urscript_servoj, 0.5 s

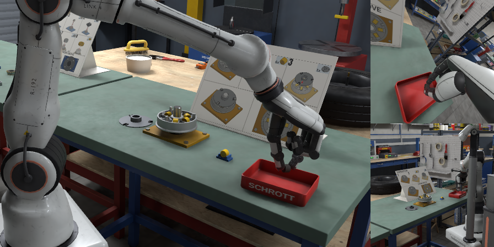R joints 28 1 110 -8 38 -12, 580 -249 932, 0 0 -100, 89 -45 0, 0, tips 28 48 178, 32 80 179, 8 57 91, -14 57 93, -30 55 85. Torso joints 354. Base. Camera -171 -873 1376, 54 76 -36, 83 -56 6
servoj([0.4904, 0.0112, 1.9112, -0.1388, 0.6615, -0.2147])
rq_move(255)
set_thumb([0.028, 0.048, 0.178])
set_index([0.032, 0.080, 0.179])
set_middle([0.008, 0.057, 0.091])
set_ring([-0.014, 0.057, 0.093])
set_little([-0.030, 0.055, 0.085])
set_torso([0.354])
set_base([0.000, 0.000, 0.0000])

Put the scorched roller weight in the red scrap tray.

servoj([0.4889, 0.0337, 1.9676, -0.1129, 0.5687, -0.1906])
set_thumb([0.029, 0.054, 0.176])
set_index([0.031, 0.074, 0.177])
set_ring([-0.014, 0.058, 0.093])
set_little([-0.030, 0.055, 0.084])
set_base([0.000, 0.000, 0.0002])
